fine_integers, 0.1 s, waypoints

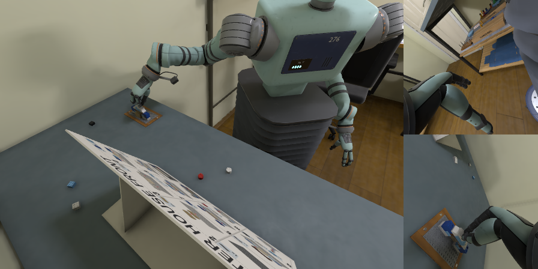R 33 -592 865, -26 -26 -93, 67 -74 2, 0, tips 13 33 105, 14 44 106, 5 37 62. L 174 250 571, -1 0 -100, -100 0 1, 81, tips 13 10 103, 18 -89 104, 3 -90 105. Base. Camera 692 -418 1286, -73 6 -68, 12 99 -4
3256,-59177,86505,27524,10559,-5069,0,1286,3287,10459,1421,4380,10571,510,3679,6212,17374,25041,57057,22183,-22202,-85,8060,1272,1032,10332,1782,-8903,10426,346,-8952,10525,0,0,0

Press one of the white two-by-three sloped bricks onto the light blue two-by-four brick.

3163,-59335,85975,27644,10633,-4957,0,1282,3817,10284,1444,3700,10351,509,3679,6012,17371,25009,57070,22210,-22207,-12,8060,1272,1032,10332,1782,-8903,10426,346,-8952,10525,11,32,4
